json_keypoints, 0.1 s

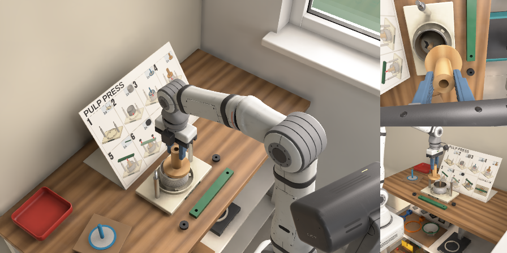R 472 -64 1003, 0 0 -100, -100 -3 0, 31. Base. Camera -70 598 2061, 40 -54 -74, -80 -60 1
{"arm": {"points": [472.3, -63.8, 1123.1, 497.3, -63.7, 1002.9, 446.2, -65.0, 1003.2]}, "base": [0.0, 0.0, 0.000]}

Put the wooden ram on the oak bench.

{"arm": {"points": [440.0, -28.7, 1103.4, 460.6, -28.3, 983.3, 418.1, -29.5, 983.5]}, "base": [0.1, -0.1, 0.000]}
